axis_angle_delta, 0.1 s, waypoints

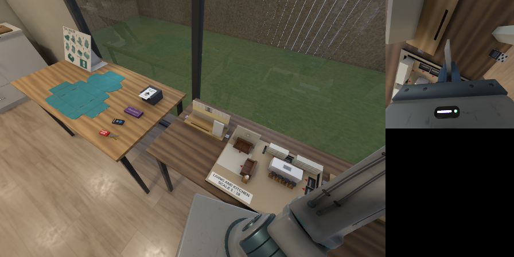R 324 -417 159, 1 -1 -100, -95 -31 -1, 7. Base. Camera -4 173 777, 60 19 -78, 30 -95 0

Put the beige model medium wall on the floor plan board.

position: -2.0 2.3 0.7; rotation: 0.04 0.06 1.00 10.7; gripper: 0.0
base: 0.0 0.0 0.0
